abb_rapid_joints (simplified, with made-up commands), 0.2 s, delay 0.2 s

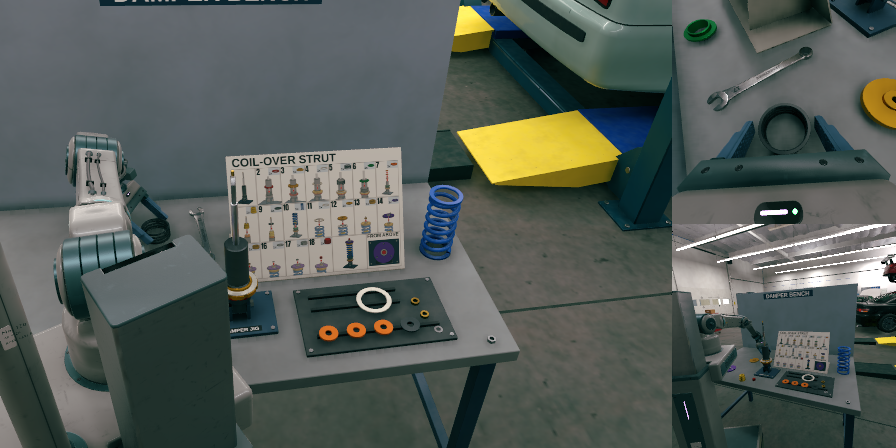R joints 20 92 14 38 -51 85 -38, 595 -282 26, -52 -47 -71, -67 74 0, 86. Torso joints 590. Base. Camera -647 177 1053, 60 -51 -62, -61 -79 6
MoveAbsJ [19.6,91.6,13.6,38.0,-50.9,84.6,-37.6], v10, fine, tool0;
g_MoveTo 86.3;
Set_torso [590.5];
Set_base [0.0,0.0,0.0];

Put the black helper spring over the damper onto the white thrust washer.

MoveAbsJ [19.8,90.1,13.5,40.1,-50.8,84.4,-37.1], v50, fine, tool0;
g_MoveTo 64.3;
